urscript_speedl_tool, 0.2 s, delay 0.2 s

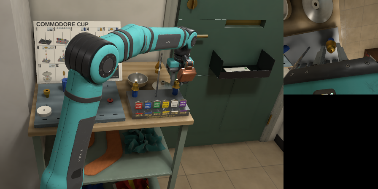R 222 708 1149, 0 100 0, 97 0 26, 34. Camera 1590, 5 57 82, 100 -8 0

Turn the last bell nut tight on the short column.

speedl(in_tool([0.002, 0.002, 0.002, -0.03, -0.01, -1.98]), a=5)
rq_move(176)
